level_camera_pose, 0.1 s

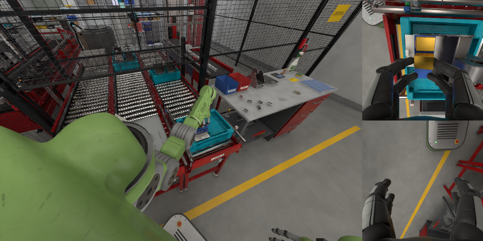R 433 683 -45, 0 100 0, -73 0 68, 126, tips 18 -74 147, 18 74 147, -18 74 147, -18 -74 147. L 147 637 592, -1 100 1, -38 -2 92, 31, tips 18 22 146, 18 -25 147, -18 -17 145, -18 18 145. Base. Head 43 46. Camera 881, 0 72 70, 100 0 0
R608671239500600500427500568126t500500500i500500500m500500500r500500500 L537659398499600501462498592031t500500500i500500500m500500500r500500500 B500500500 E500500

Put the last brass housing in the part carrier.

L537662398499600501461498592016t500496499i500507498m500500499
